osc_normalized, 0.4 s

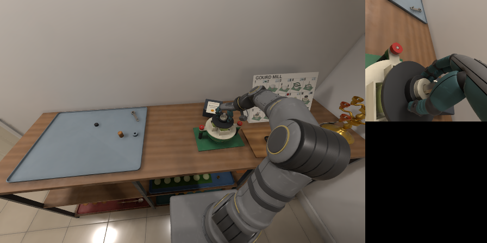R 481 -106 170, 7 -6 -100, 71 71 1, 42, tips 12 10 105, 20 65 105, 5 65 105. Base. Head -6 47. Camera 19 150 662, 68 -7 -73, -10 -99 0

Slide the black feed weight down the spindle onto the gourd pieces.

[-0.001, -0.005, -0.004, 0.003, 0.014, 0.000, -0.10, -0.005, -0.153, 0.026, 0.007, 0.074, 0.013, -0.001, 0.084, 0.024, 0.000, 0.000, 0.000, 0.000, 0.000]
